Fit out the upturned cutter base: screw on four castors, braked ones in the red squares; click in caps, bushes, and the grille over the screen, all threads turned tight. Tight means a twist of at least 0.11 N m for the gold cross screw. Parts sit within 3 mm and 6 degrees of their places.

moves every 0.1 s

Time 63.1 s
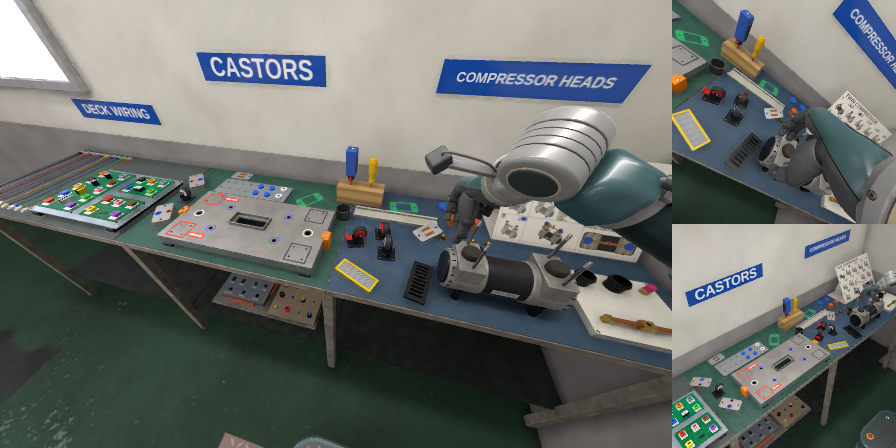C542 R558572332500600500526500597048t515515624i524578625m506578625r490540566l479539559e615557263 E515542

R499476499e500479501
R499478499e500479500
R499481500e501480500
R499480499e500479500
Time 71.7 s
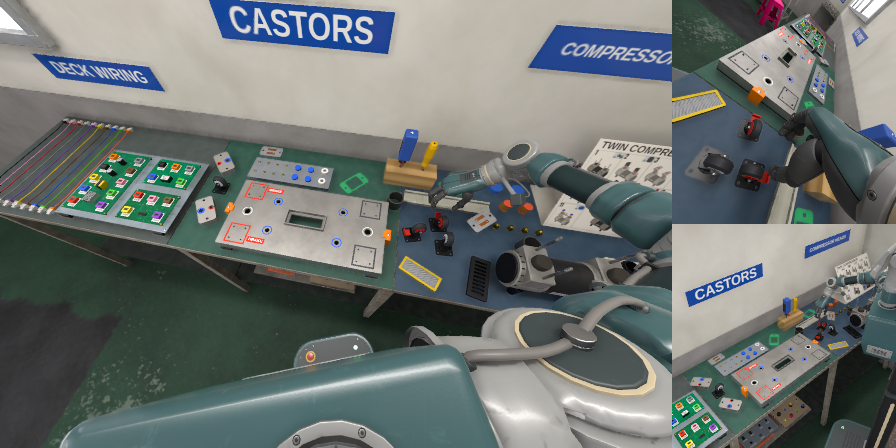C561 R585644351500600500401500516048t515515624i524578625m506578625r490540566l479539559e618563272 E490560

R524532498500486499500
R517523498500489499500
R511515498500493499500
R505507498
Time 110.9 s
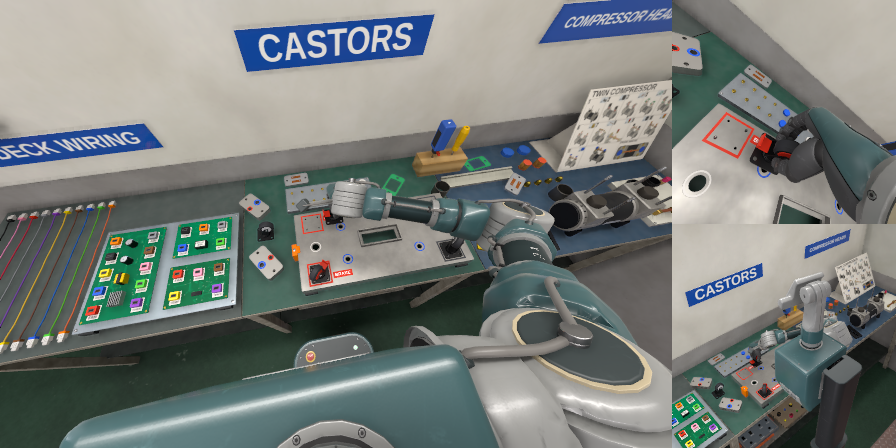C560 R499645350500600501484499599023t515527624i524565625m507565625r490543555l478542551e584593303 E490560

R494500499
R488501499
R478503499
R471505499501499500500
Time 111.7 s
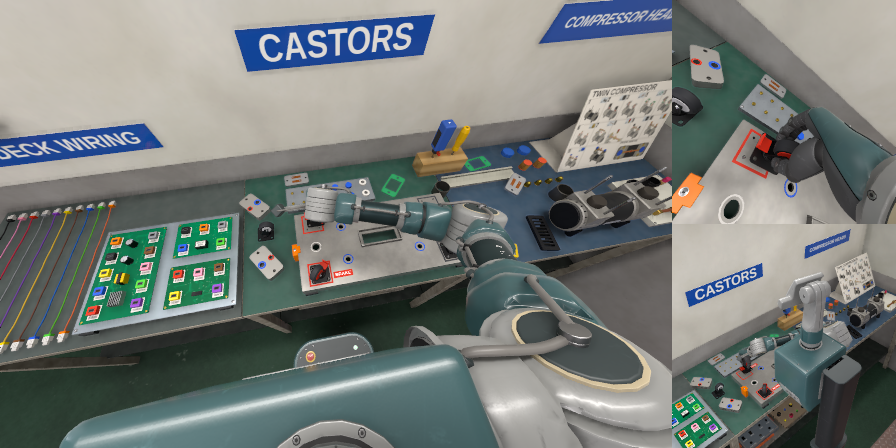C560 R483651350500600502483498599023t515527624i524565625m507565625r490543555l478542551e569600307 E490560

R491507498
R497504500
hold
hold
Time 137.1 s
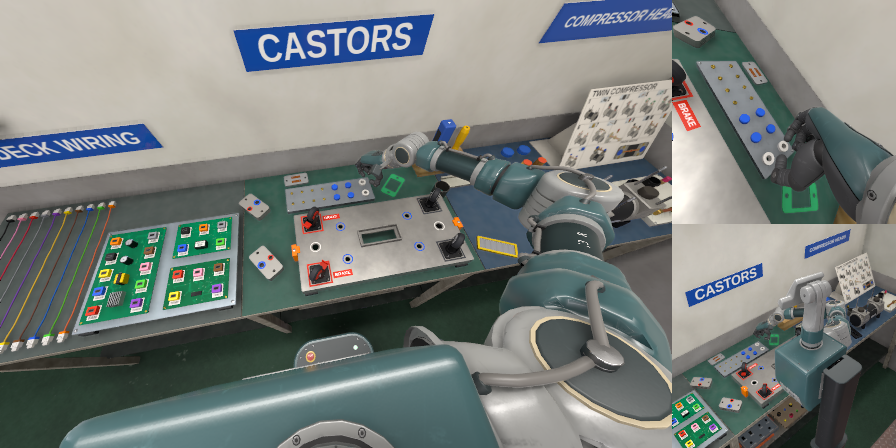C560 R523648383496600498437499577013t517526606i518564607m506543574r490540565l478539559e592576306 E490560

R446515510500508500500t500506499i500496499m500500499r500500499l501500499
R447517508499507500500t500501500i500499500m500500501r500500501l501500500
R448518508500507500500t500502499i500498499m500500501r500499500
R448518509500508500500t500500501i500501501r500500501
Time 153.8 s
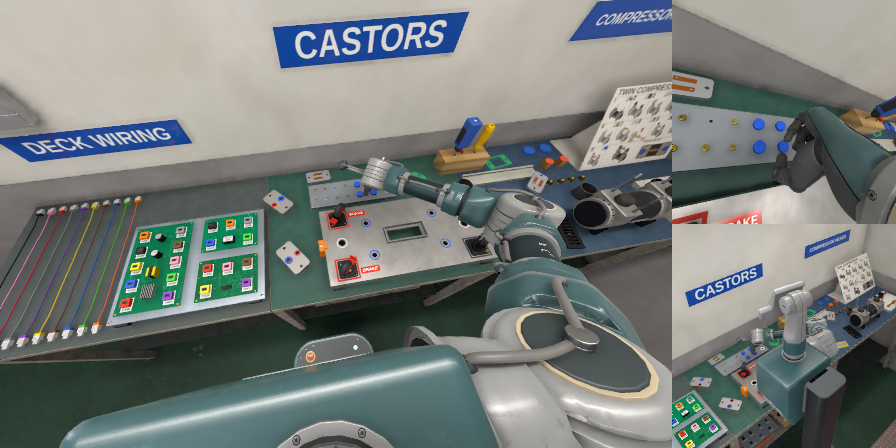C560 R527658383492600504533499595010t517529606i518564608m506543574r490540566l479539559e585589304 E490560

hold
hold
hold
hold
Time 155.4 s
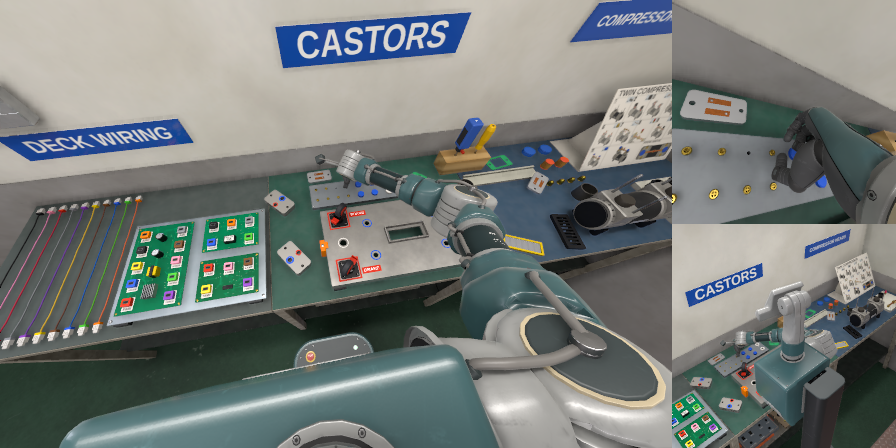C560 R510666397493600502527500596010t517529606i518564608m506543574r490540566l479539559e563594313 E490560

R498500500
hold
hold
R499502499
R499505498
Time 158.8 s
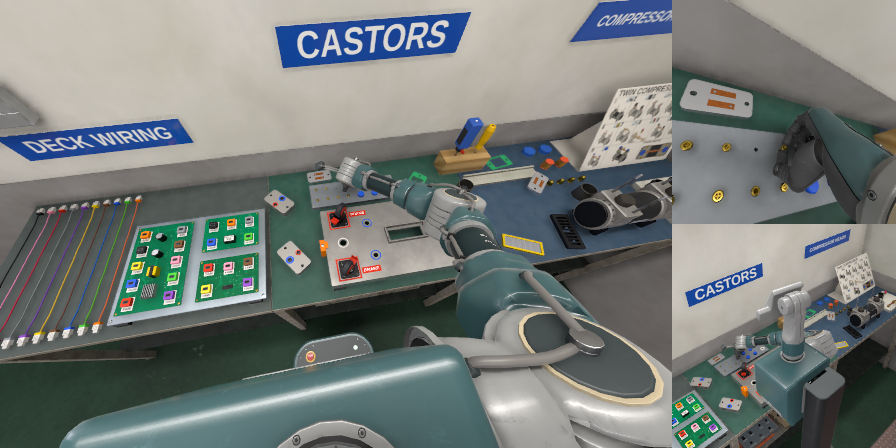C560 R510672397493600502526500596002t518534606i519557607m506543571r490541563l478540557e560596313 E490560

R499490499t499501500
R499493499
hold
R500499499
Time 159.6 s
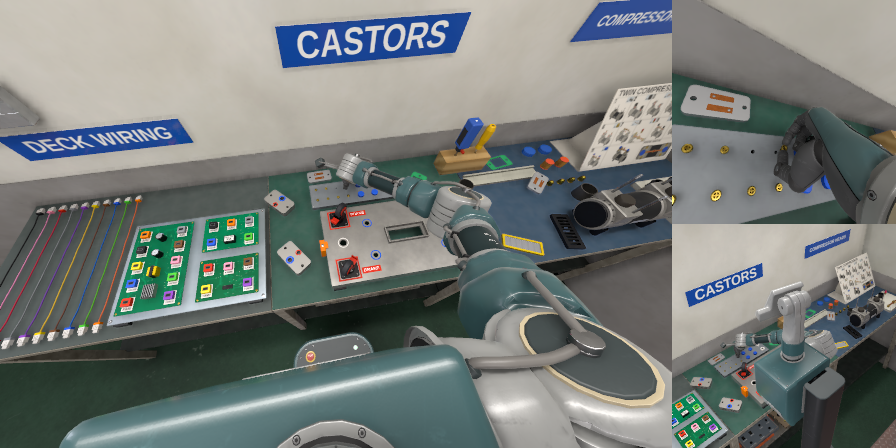C560 R510669397493600502526500596001t517534607i518557607m506543571r490541563l478540557e561595313 E490560

R514487495501501500500
R522484492501502501500
R534481489500503501500e536489491
R542480486500503501500t501501499e541486488
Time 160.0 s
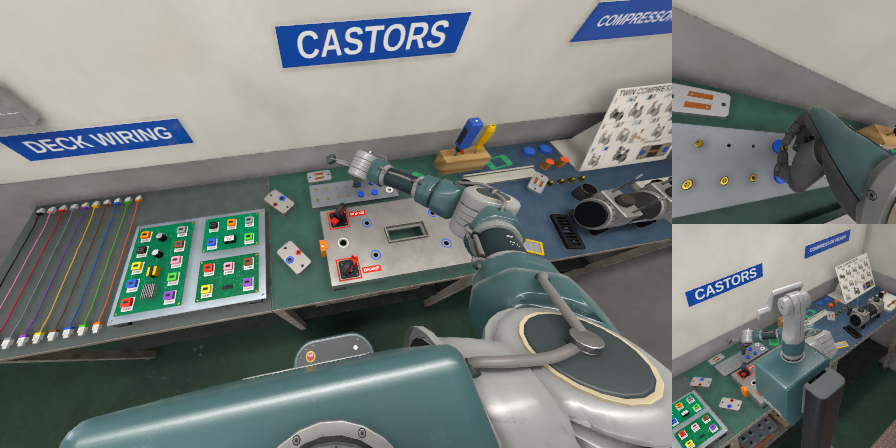C560 R521662394492600503529499596001t517534606i518557607m506543571r490541563l478540557e572593311 E490560

R548481485500503500500e543485484
R550483484500503500500e542485481
R550484485500503500500e540484480
R550485485501503500500e538483478
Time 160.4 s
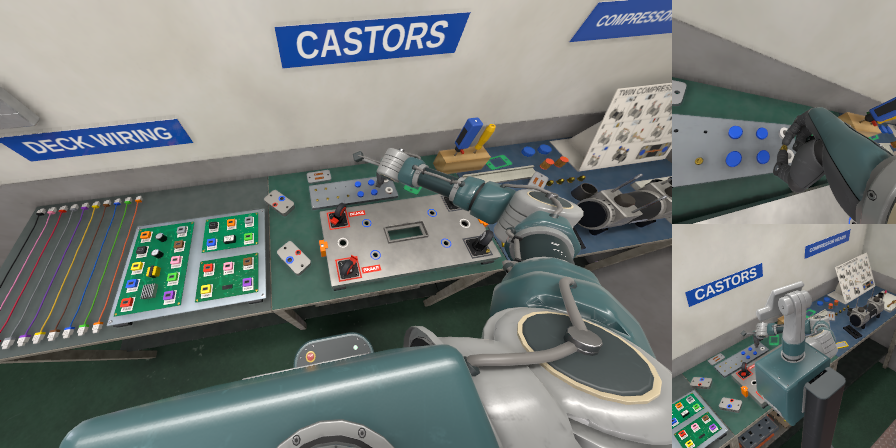C560 R542656389492600504533499594001t518534606i518557607m506543571r490541563l478540557e589586303 E490560

R550486484501503501500
R551486484500503501500i500498500
R552487484500503500500
R551488484500503500500
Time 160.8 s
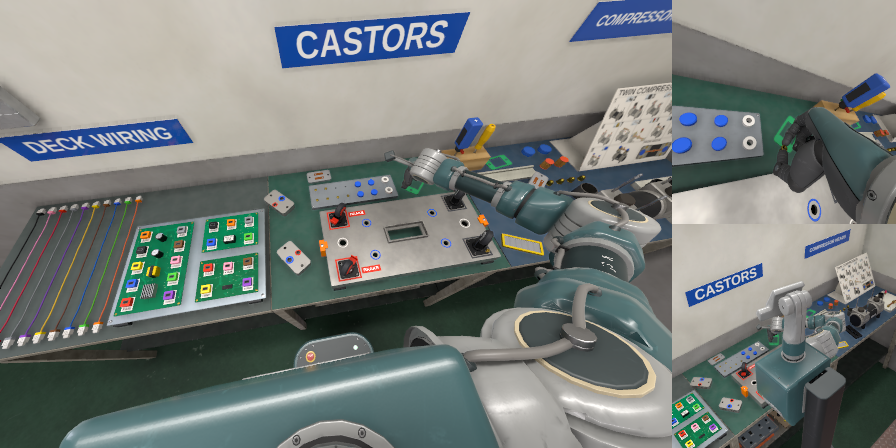C560 R563651383491599505537498593001t518534606i518557608m506543571r490541563l478540557e603579293 E490560

R551489484501503500500
R551488484501503500500
R551489484500503500500
R552490484500503501500
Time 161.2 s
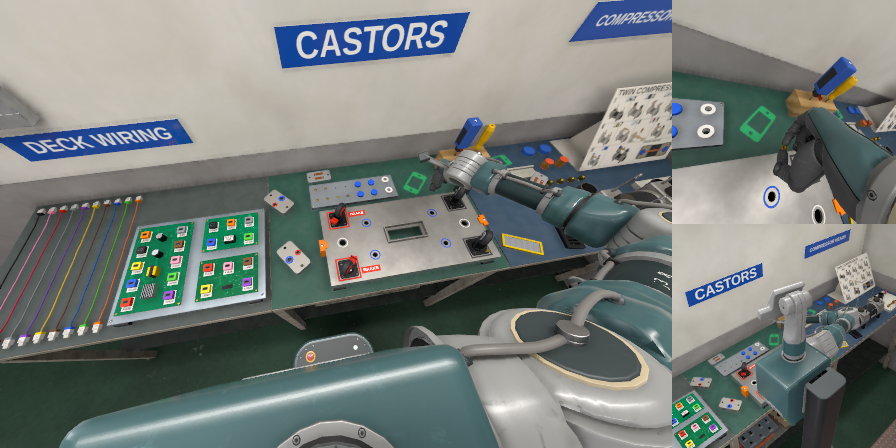C560 R584646377491599506541498591001t518534606i518557608m506543571r490541563l478540557e613570283 E490560

R552493484501504501500
R552495484501504500500
R548501485501503500500
R543508487500502500500
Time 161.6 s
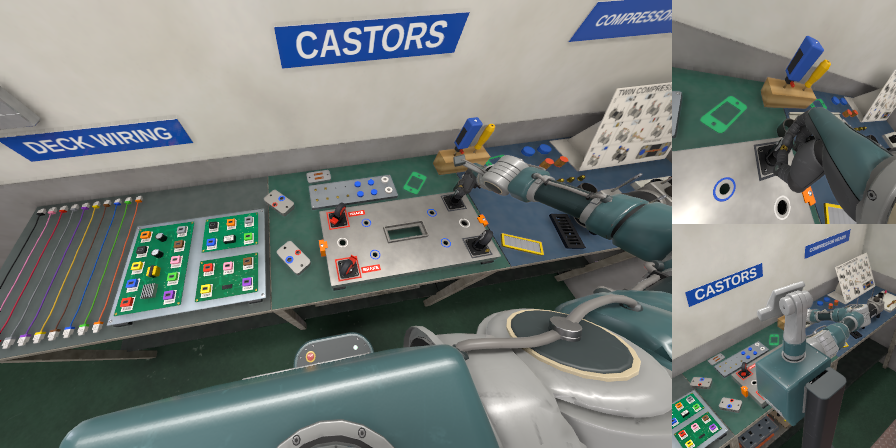C560 R603645373490599508545497589001t518534606i518557608m506543571r490541563l478540557e619563274 E490560

R533517489500502500500
R523523492
R511528495501501500500
R504529497e494513510
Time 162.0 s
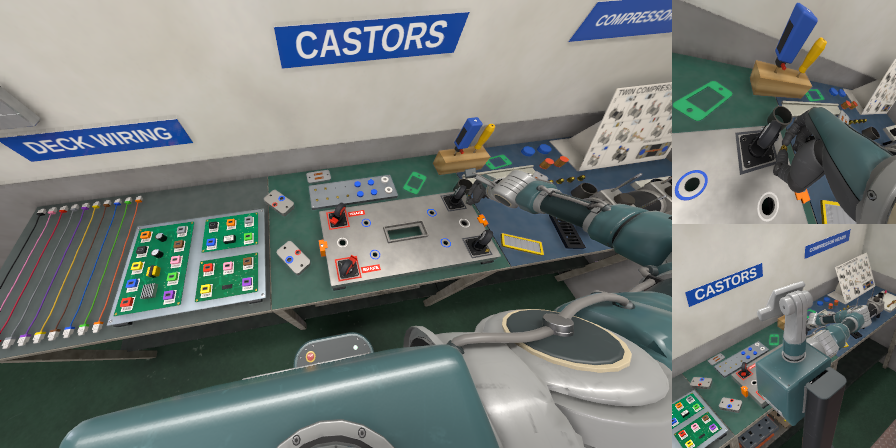C560 R613656370490599509547497588001t518534606i518557608m506543571r490541563l478540557e619564273 E490560

R499526498
R499519499
R499513498
R499506499
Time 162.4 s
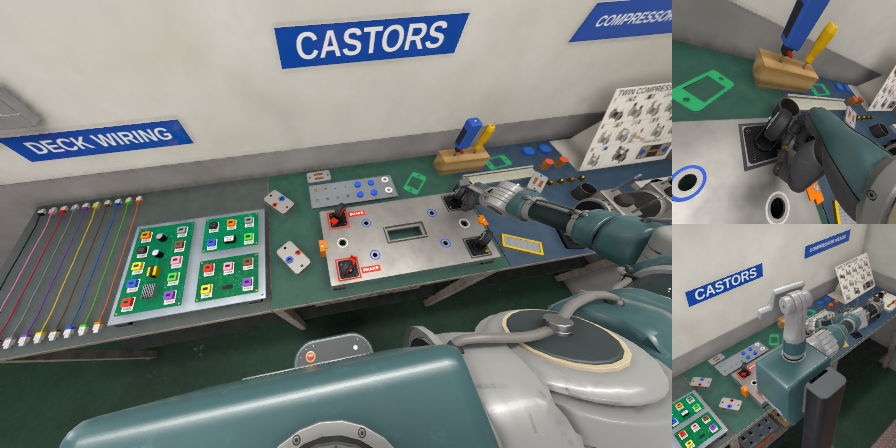C560 R614664370490599509547497588001t518534606i518557608m506543571r490541563l478540557e617569275 E490560

hold
hold
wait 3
R499500499
R499503499
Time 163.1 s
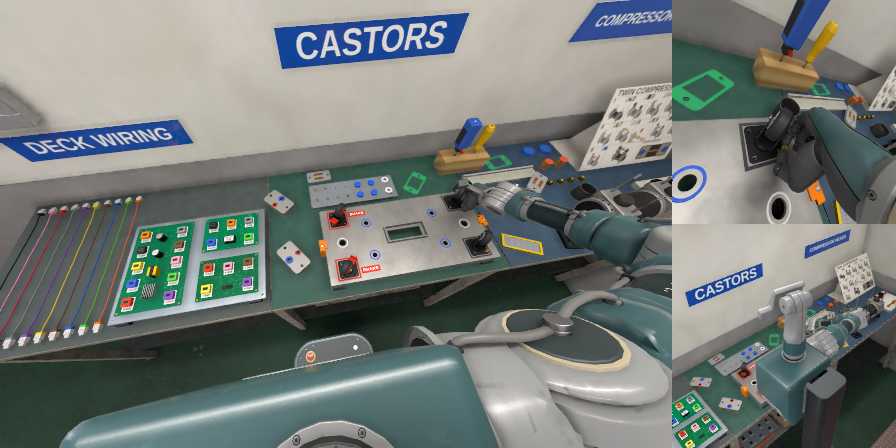C560 R614664370490599509547497588001t518534606i518557608m506543571r490541563l478540557e616569276 E490560

R498505498
R498504498
hold
hold
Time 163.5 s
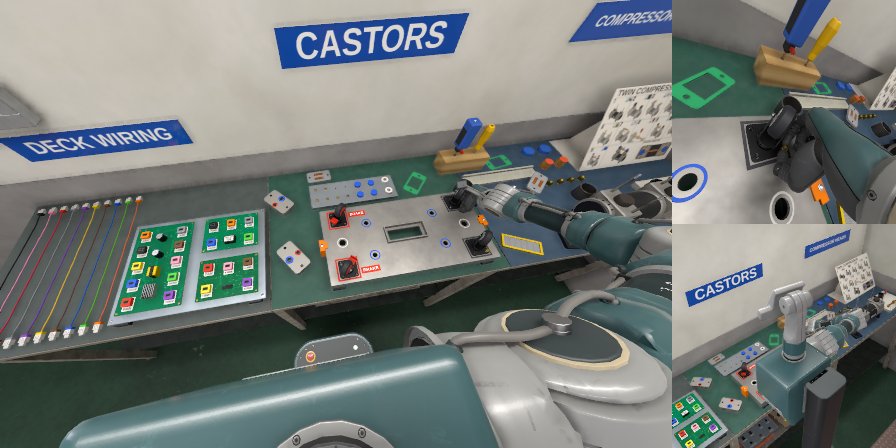C560 R613666370490599509547497588001t518534606i518557608m506543571r490541563l478540557e616570276 E490560

hold
R499500499
hold
R499501499
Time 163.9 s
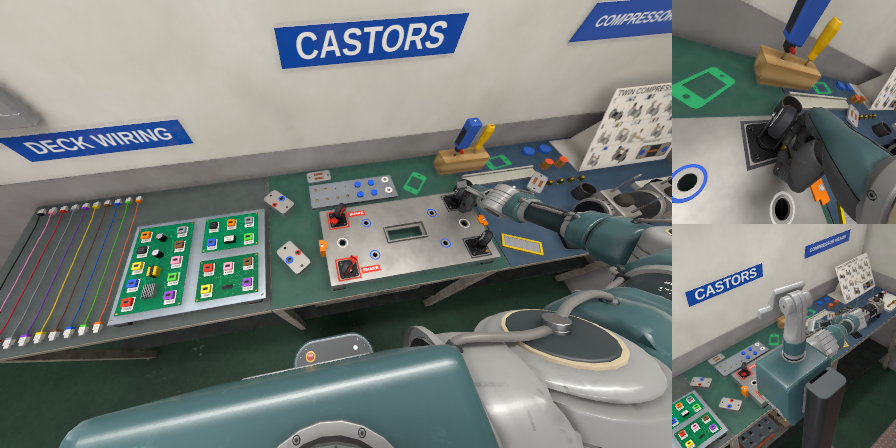C560 R613666370490599509547497588001t518534606i518557608m506543571r490541563l478540557e616570276 E490560

hold
hold
hold
Ri500499499
Ri500499500
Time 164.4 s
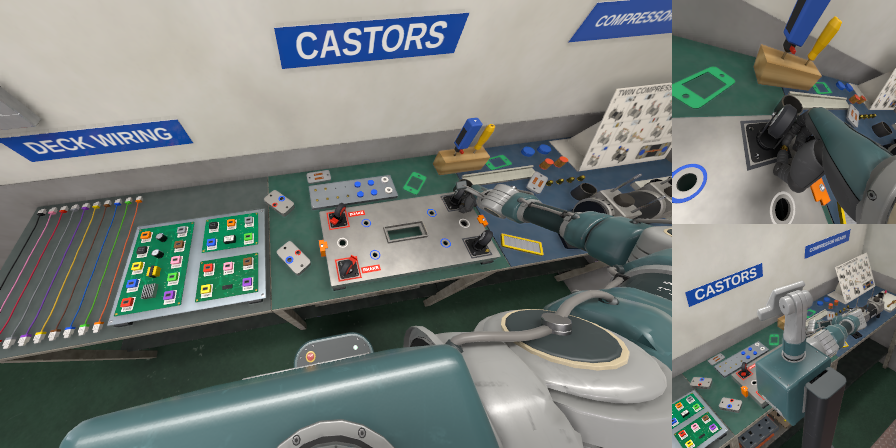C560 R613667370490599509547497588001t518534606i518557608m506543571r490541563l478540557e616571276 E490560

Rt500499500i500501500
Rt500498500i500502500
Rt500497501i500503500
Rt500497500i499503500
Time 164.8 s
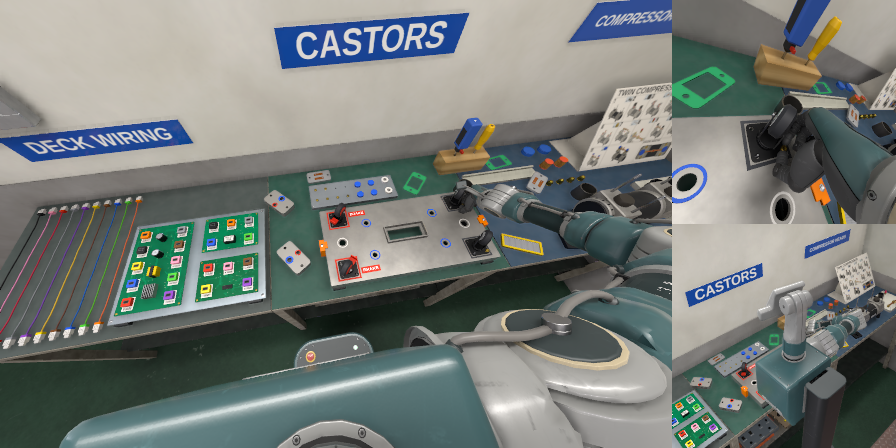C560 R613667370490599509547497588004t518532606i518559608m506543571r490541563l478540557e616571276 E490560

Ri499505500m500500501r500500501l500500501
Rm500500502r500500502
Rm500500502l500500502
Rm500500502
Rr500499501
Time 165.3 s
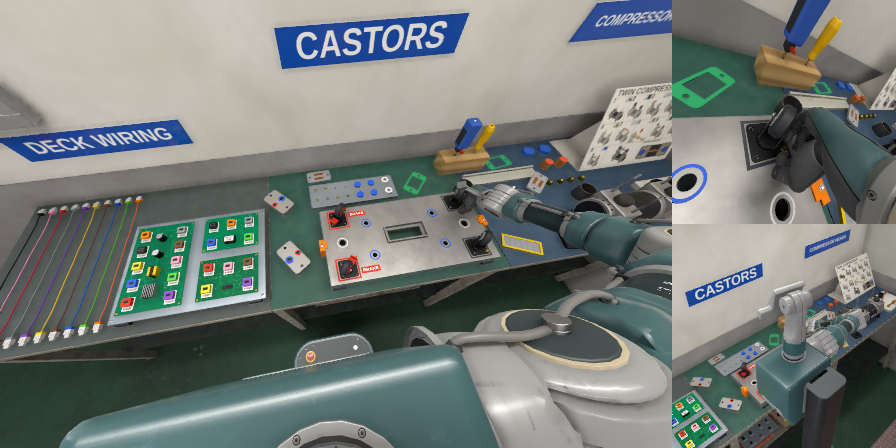C560 R613667370490599509547497588008t518530606i518564608m506543574r491540566l478539559e616571276 E490560

hold
hold
R499496498t500499500i500501499
R499492498
R499485499
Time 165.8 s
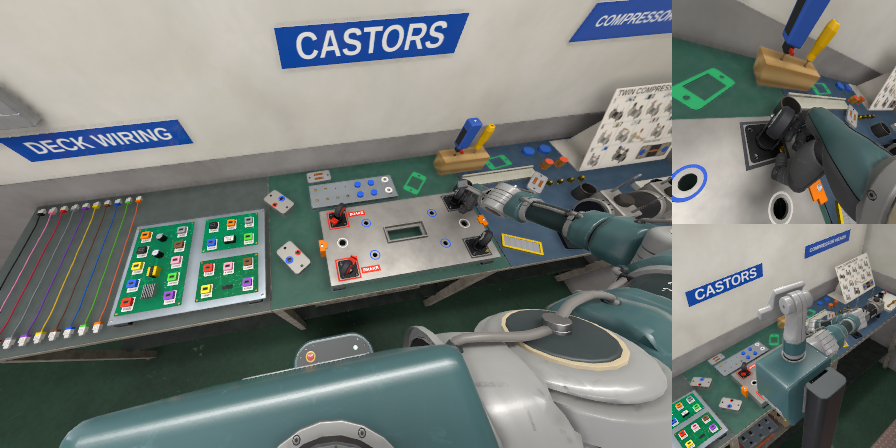C560 R614665370490599509547497588010t518529606i518565607m506543574r491540566l478539559e616570276 E490560

R499478499
R498470499
R497465499
R489467501
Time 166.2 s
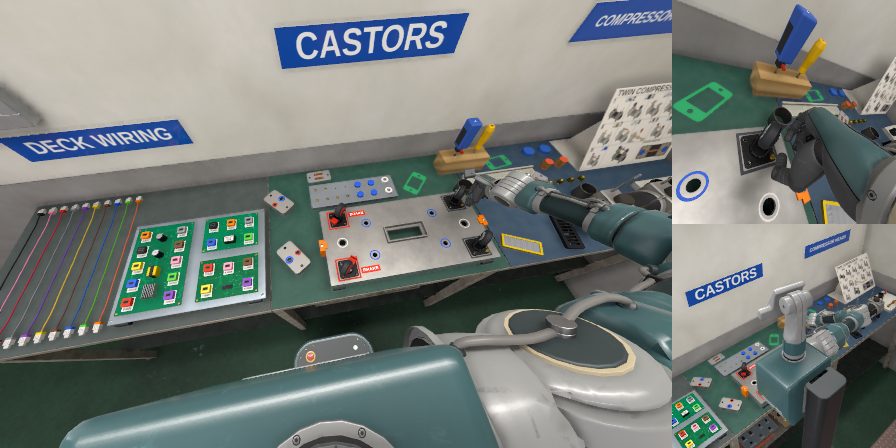C560 R613653370491599509547496588010t518529606i518565607m506543574r491540566l478539559e619564273 E490560

R480473502500499500500
R467482505499498500500
R458490508499498500500
R449497510499497500500
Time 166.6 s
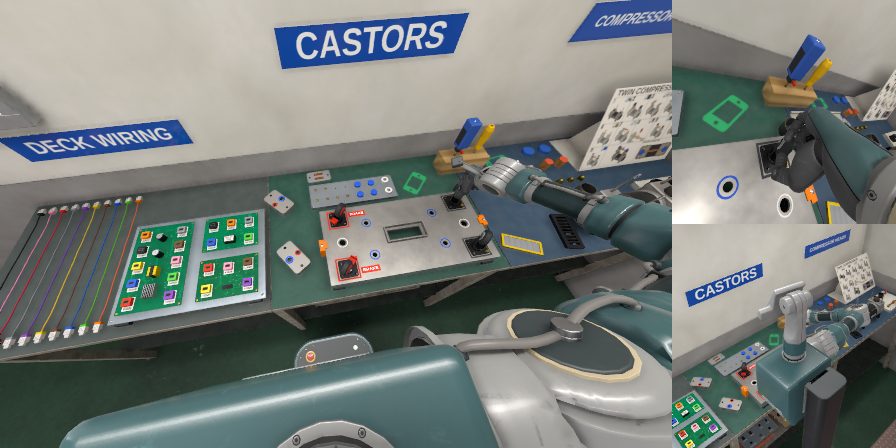C560 R599646373490599508545497589010t518529606i518565607m506543574r491540566l478539559e618563274 E490560

R446501510500497500500
R445503510500497499500
R445504510500497499500e484518525
R445505510499497500500
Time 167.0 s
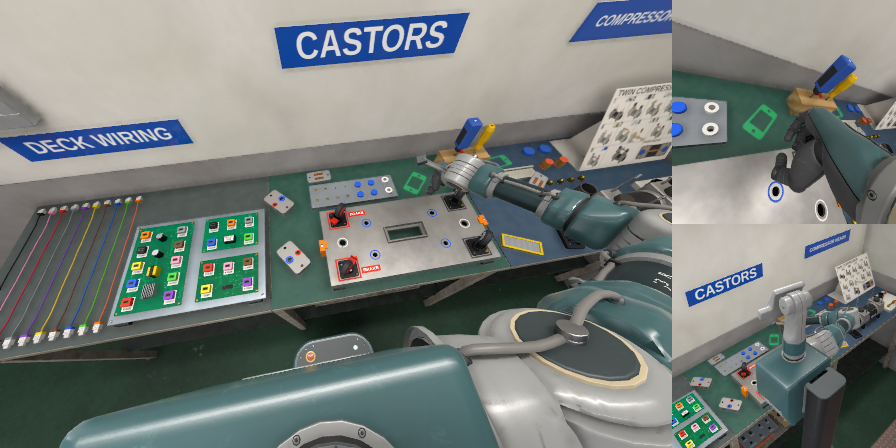C560 R577648377491599507541497591010t518529606i518565607m506543574r491540566l478539559e613570282 E490560

R445505511499497500500
R445506510499497500500
R446507510500497499500
R446508510500498499500
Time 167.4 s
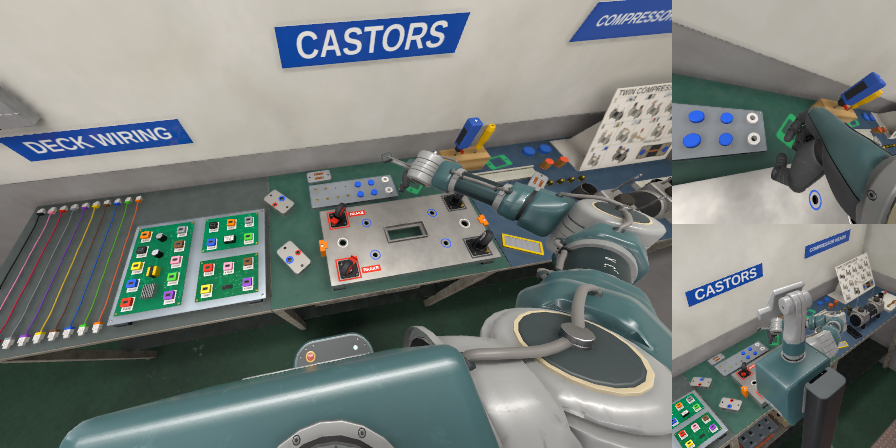C560 R555650381491599505537498593010t518529606i518565607m506543574r491540566l478539559e604579292 E490560

R446509510500498499500e469518526
R446509510500497500500
R446510510500497500500
R446512510500497499500
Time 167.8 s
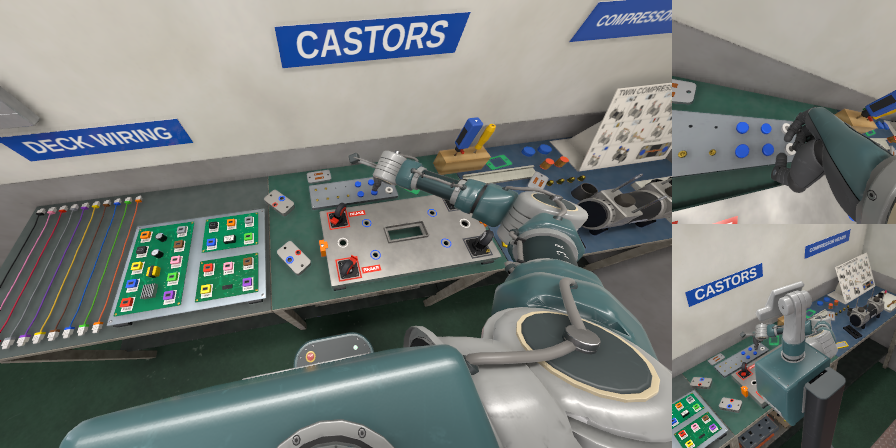C560 R533655385491600504534499594010t518529606i518565607m506543574r491540566l478539559e591586302 E490560

R447512510500497499500
R447513510499497499500e457512521
R447514510499497500500e455510519
R447514510500497500500e452510516
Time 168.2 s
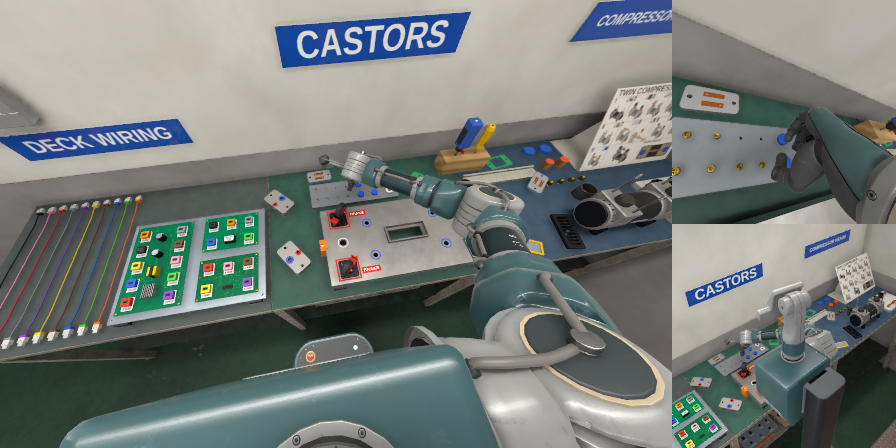C560 R512660390492600503530500595010t518529606i518565607m506543574r491540566l478539559e573592311 E490560

R449515509500497499500e450510513
R453517508e451509510
R459519507500498500500e454508506
R470520505e462507502
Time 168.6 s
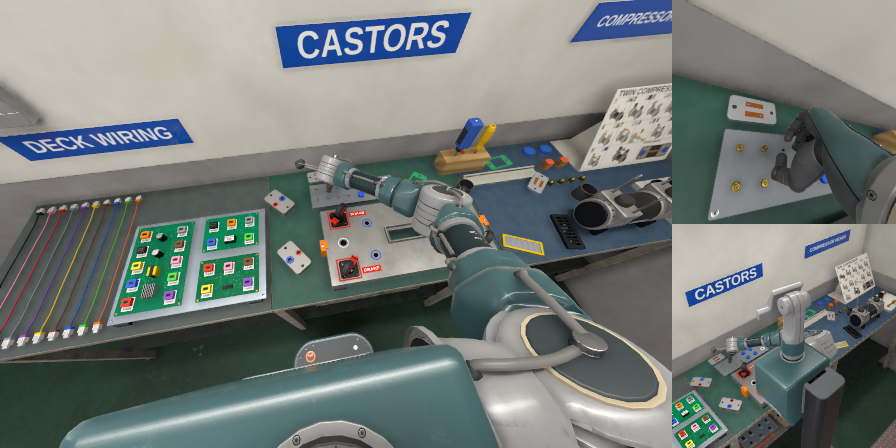C560 R495667393493600502527500596010t518529606i518565607m506543574r491540566l478539559e554596314 E490560

R480519502501499500500
R490516500
R497512499
R500508499500500500500
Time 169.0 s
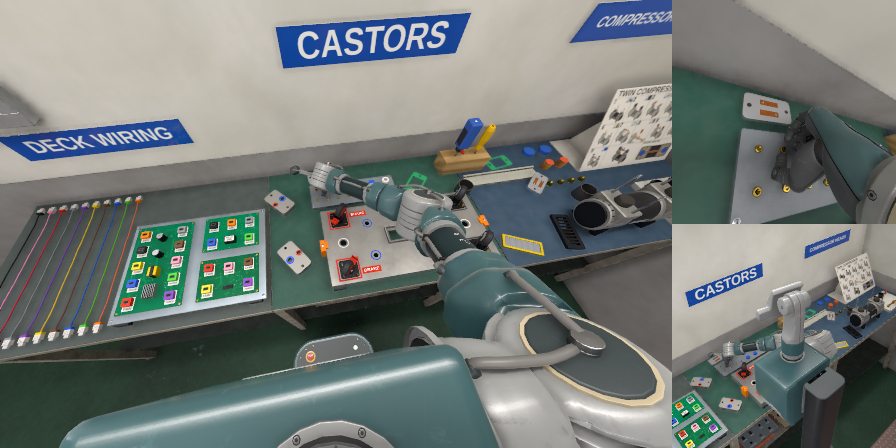C560 R490674394493600502526500596010t518529606i518565607m506543574r491540566l478539559e545598314 E490560

R500504499
R499501499
Ri500500501
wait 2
Rt500505501i501496501
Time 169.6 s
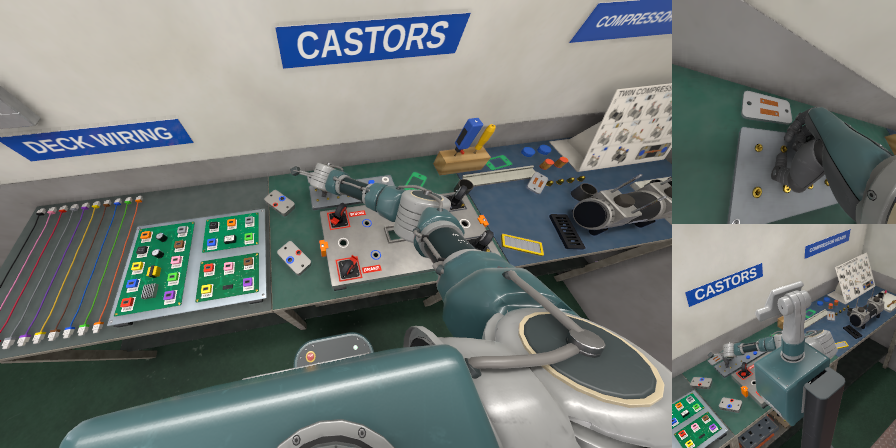C560 R490675394493600502526500596009t518529606i518564607m506543574r491540566l478539559e544599314 E490560

hold
Ri500495500
Rt500502500i500495500
Ri500495500
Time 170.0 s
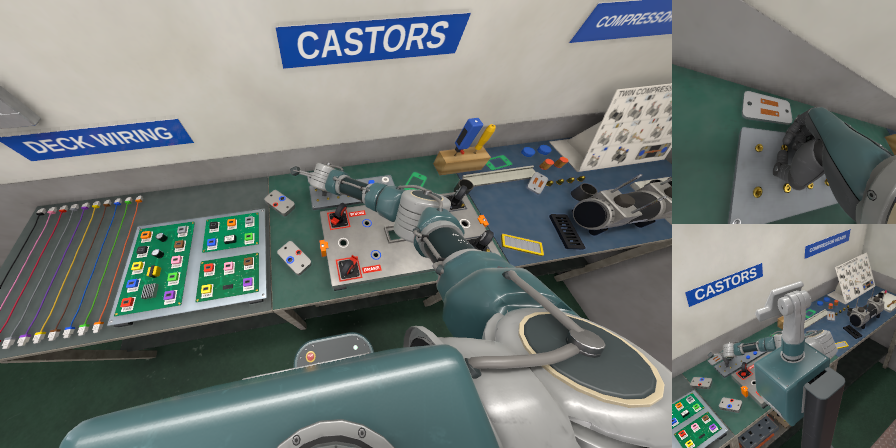C560 R490675394493600502526500596002t518534607i518559608m506543574r491540566l478539559e544599314 E490560

Rt500502500i501495500
Rt500498499i500500499
Rm500500499r500500499l501500499
Ri500501500m500500498r499501498
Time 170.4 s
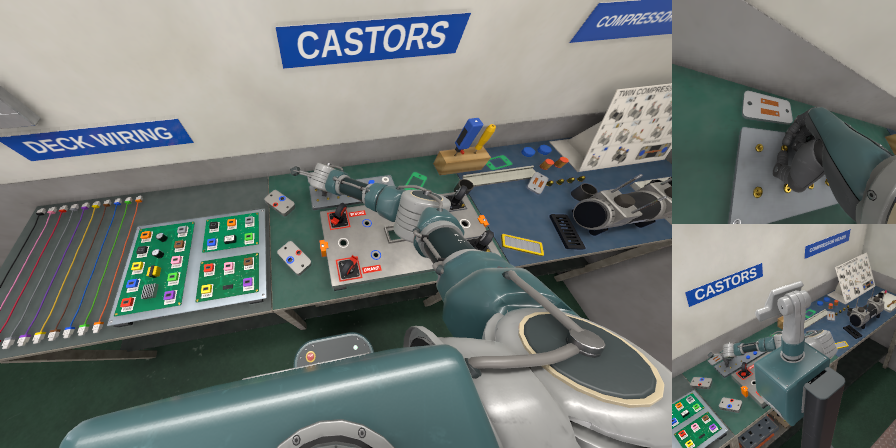C560 R490675394493600502526500596002t518533606i519557607m506543574r491540566l478539559e544599314 E490560

Rt500501500i500500501l500500498
Ri500499501l500500499
Rm500500499r500500499
hold
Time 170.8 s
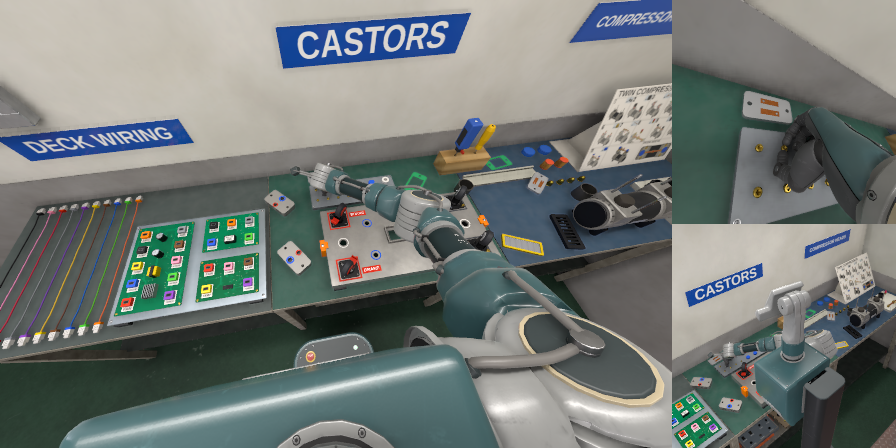C560 R490675394493600502526500596002t517534606i519557607m506543572r490541564l479540558e544599314 E490560

hold
R499499499
R500497499
R500495499
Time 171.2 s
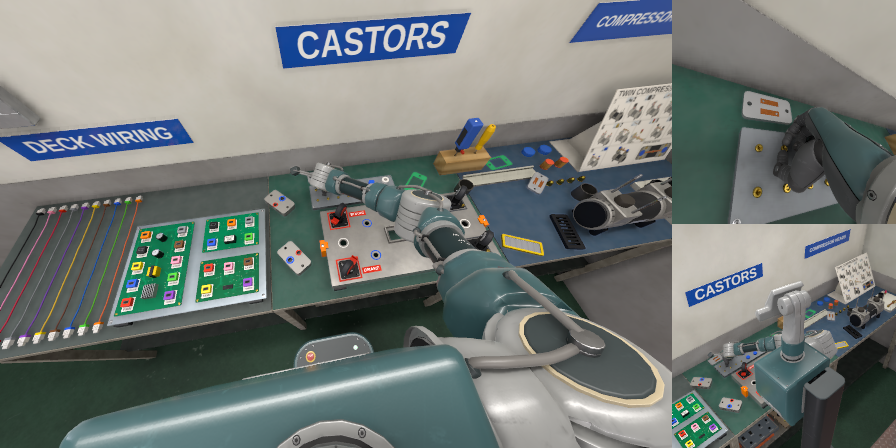C560 R490675394493600502526500596002t517534606i519557608m507543571r490540564l479540558e545599314 E490560

R500493499
R499491499i500499499
R500491499
R500490499
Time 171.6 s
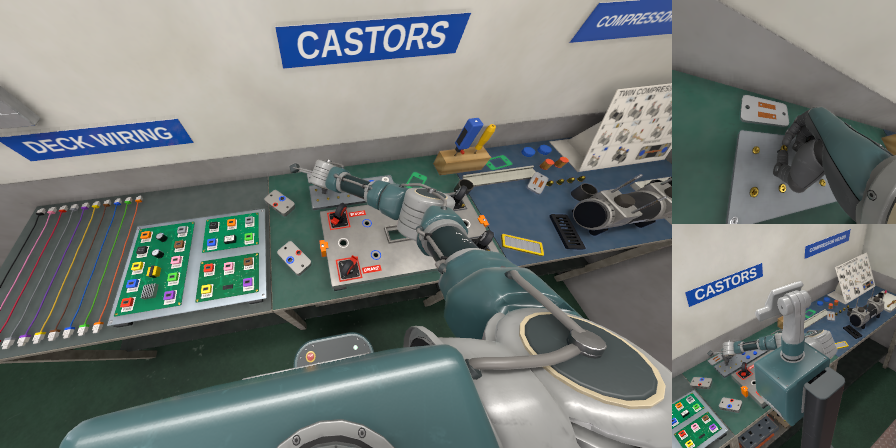C560 R490672394493600502526500596001t517534606i519557607m507543571r490540564l479540558e546598314 E490560

R500492499i500499500
R499495499
hold
hold
hold
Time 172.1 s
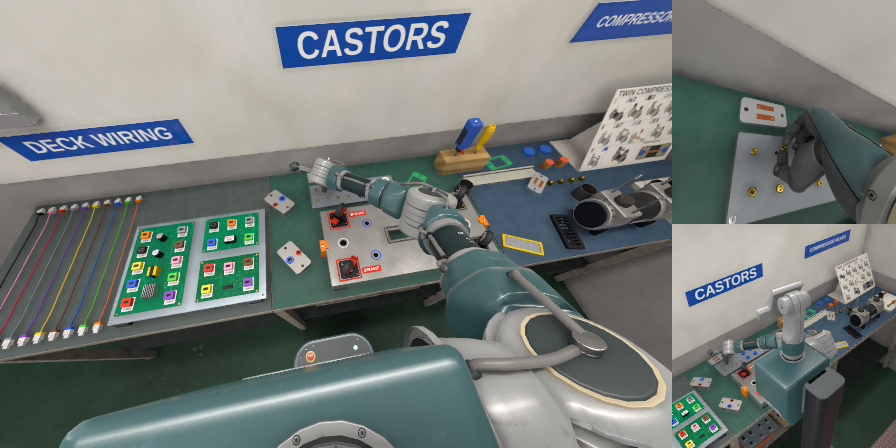C560 R490670394493600502526500596001t517534606i519557608m507543571r490540564l479540558e547597314 E490560

R500495497
R501490493501501500500
R505483487501502501500
R508478479501503502500
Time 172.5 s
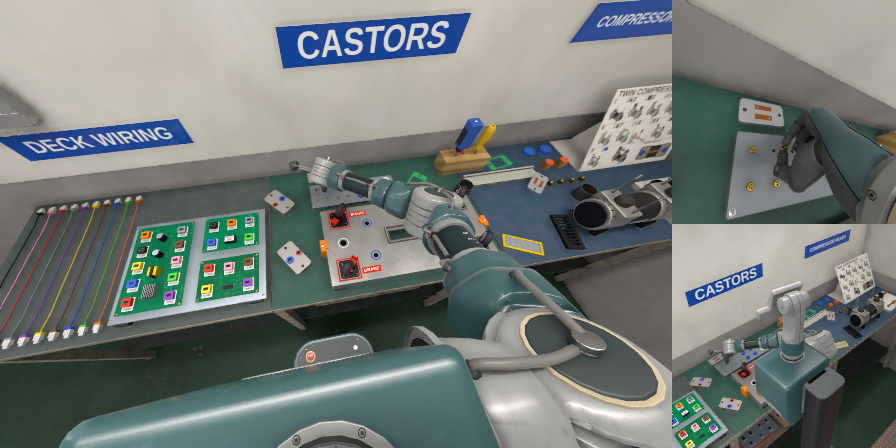C560 R491667392492600503528499596001t517534606i519557608m507543571r490540564l479540558e551597314 E490560

R511471471501504502500e535494497
R513466464501506502500
R515464460501506502500
R516467458501506502500
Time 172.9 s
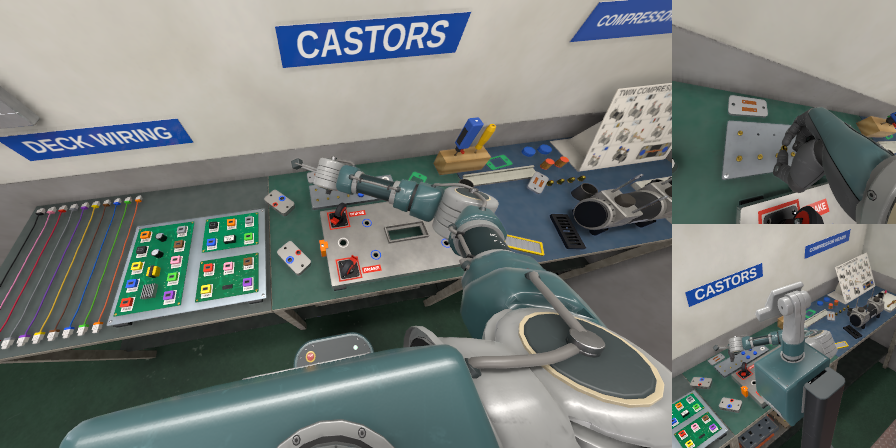C560 R496655381490599505534498594001t517534606i519557608m507543571r490540564l479540558e566595312 E490560

R517473456501506502500
R518480454500507502500e530497486
R518492454500506502500e527500484
R516503457501506502500e523504483
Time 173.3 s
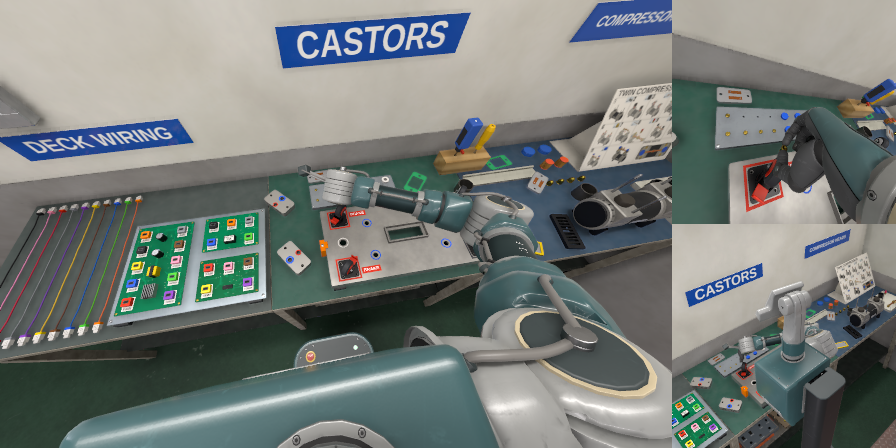C560 R504645361487599509543498590001t517534606i519557608m507543571r490540564l479540558e579594306 E490560

R512516465501504502500e517508483
R509523475500503501500e510509485
R505529485e504510488
R501531493500501500500e499510492
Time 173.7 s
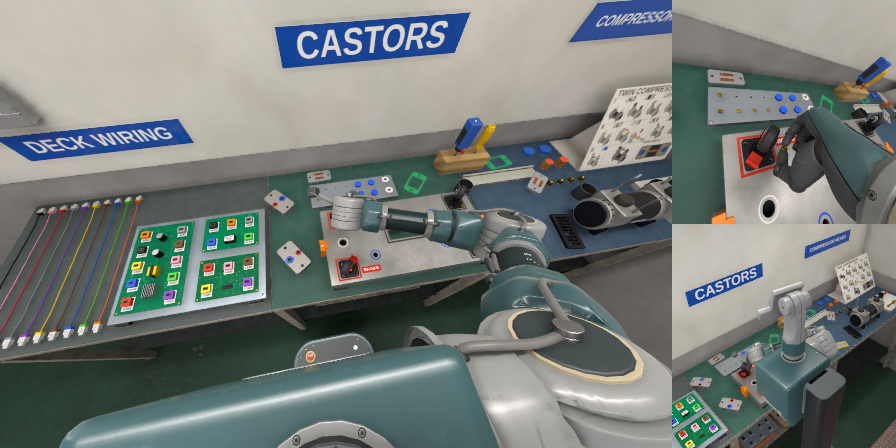C560 R508654351485598510547498588001t517534606i519557608m507543571r490540564l479540558e583598300 E490560

R499527497
R499520499
R500513499
R499507499
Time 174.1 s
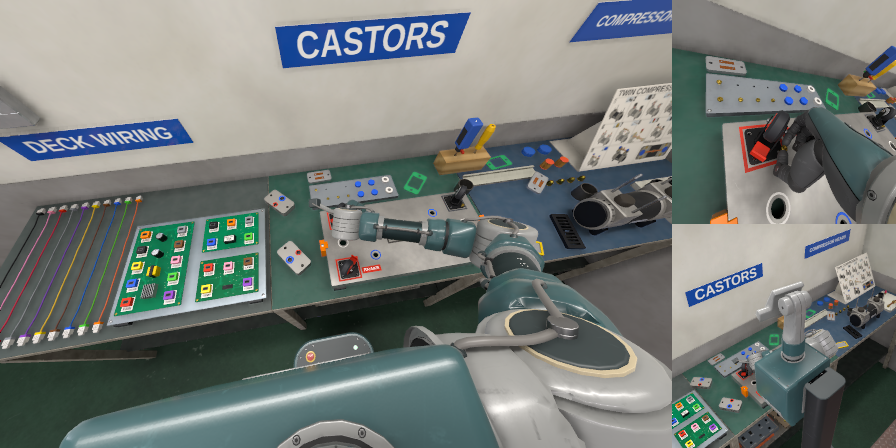C560 R508663350485598510547498588001t517534606i519557608m507543571r490540564l479540558e582601298 E490560

hold
R499500499
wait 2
R500500499
R500502499
R500504499
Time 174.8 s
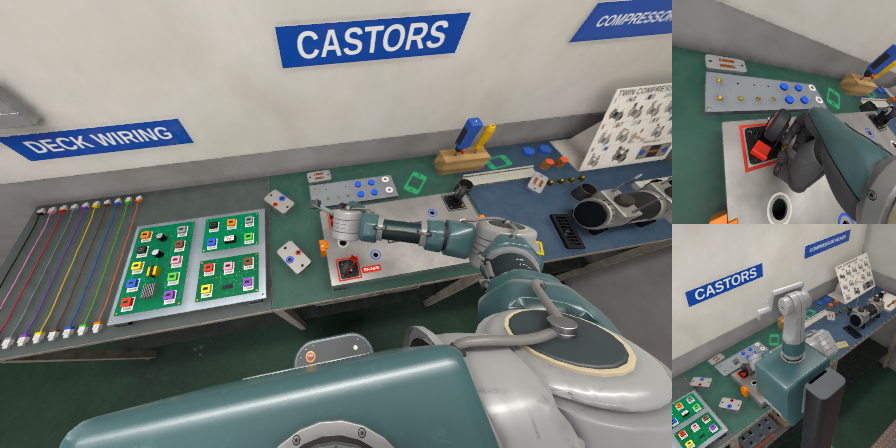C560 R508664351485598510547498588001t517534606i519557608m507543571r490540564l479540558e582601298 E490560

R499505499
R499504499
hold
R499500499
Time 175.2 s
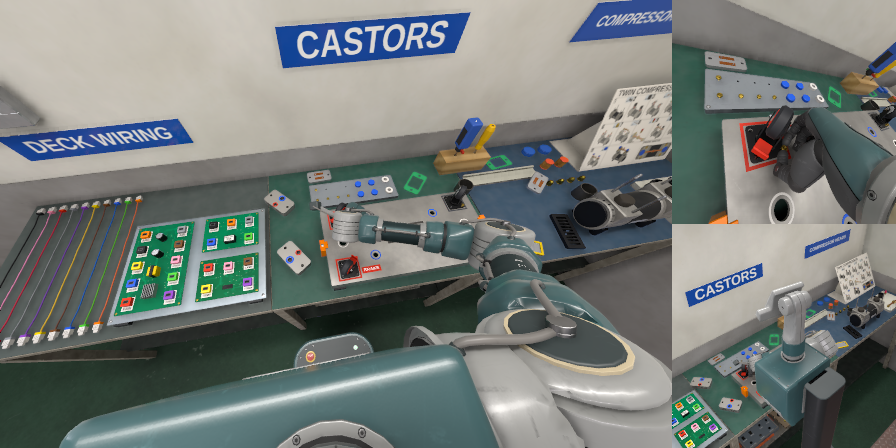C560 R508666351485598510547498588001t517534606i519557608m507543571r490540564l479540558e582602298 E490560

hold
hold
R499500499
R499501499
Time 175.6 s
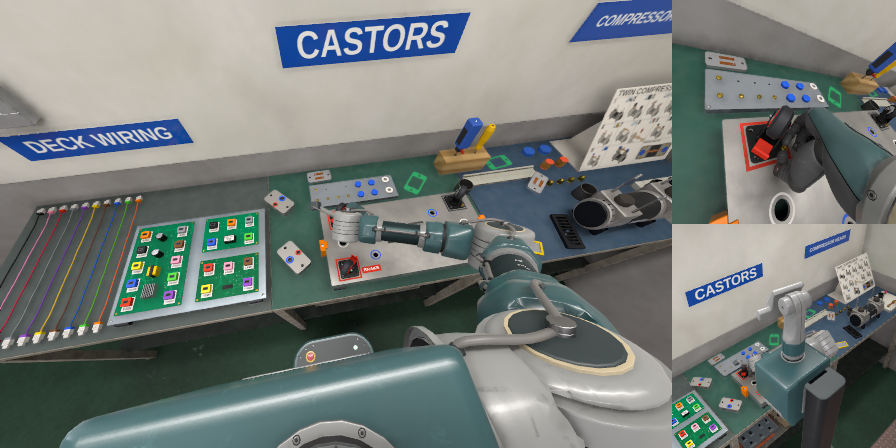C560 R508666351485598510547498588001t517534606i519557608m507543571r490540564l479540558e581602298 E490560

hold
R500501499
hold
hold
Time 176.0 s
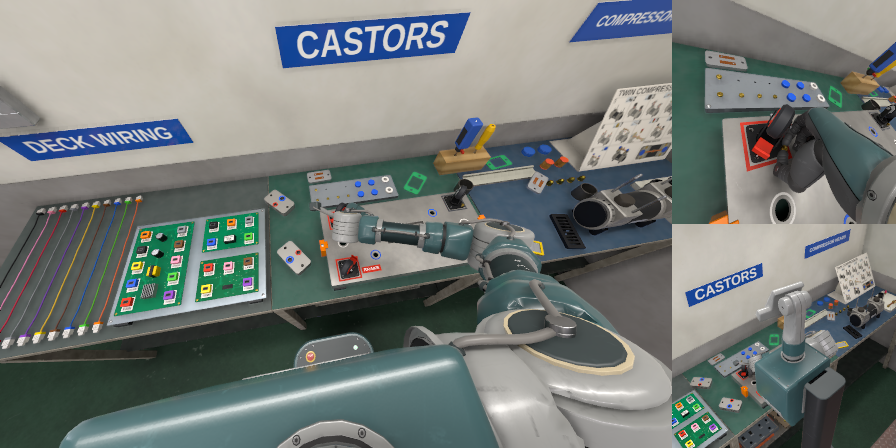C560 R508666351485598510547498588001t517534606i519557608m507543571r490540564l479540558e581602298 E490560

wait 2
Ri500499500
Rt500499500i500501500
Rt500498500i500502500
Rt500497501i500503500
